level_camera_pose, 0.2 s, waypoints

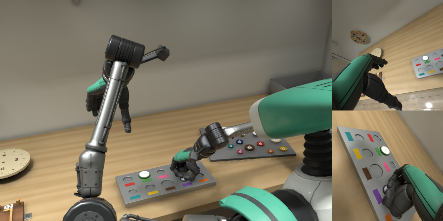R 38 723 955, -2 100 -1, -81 -1 59, 0, tips 17 38 102, 19 54 103, 6 44 65, -10 41 58, -22 40 53. L -134 393 768, 0 100 0, 57 0 -82, 96, tips 15 12 123, 21 -106 124, 4 -106 125, -13 -107 122, -28 -104 102. Base. Camera 1578, -1 44 90, 100 3 0
R510681489498600499419499559000t500500500i500500500m500500500r500500500l500500500 L467598442500600500557500418096t500500500i500500500m500500500r500500500l500500500 B500500500

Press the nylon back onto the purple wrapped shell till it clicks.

R510681489500600499419500559000t500497501i500501500m500500502r500499501l500500501 L466598442500600500557500418096
